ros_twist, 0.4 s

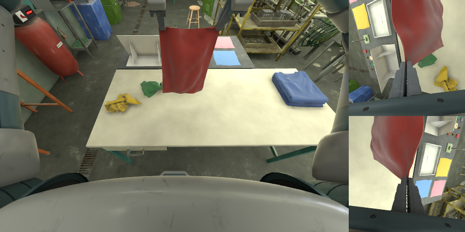R 683 -185 1352, 54 0 -84, 84 0 54, 3. L 683 47 1353, 54 0 -84, -84 -1 -54, 3. Base. Head 0 58. Camera 125 -1 1558, 53 0 -85, 0 -100 0

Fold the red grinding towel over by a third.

right_twist: {linear: {x: 0.143, y: -0.020, z: -0.094}, angular: {x: 0.00, y: -0.19, z: 0.00}}
right_gripper: {position: 0.005}
left_twist: {linear: {x: 0.139, y: -0.019, z: -0.093}, angular: {x: 0.00, y: -0.18, z: 0.00}}
left_gripper: {position: 0.004}
cmd_vel: {linear: {x: 0.000, y: 0.000}, angular: {z: 0.000}}
head: {pan: 0.00, tilt: 0.00}
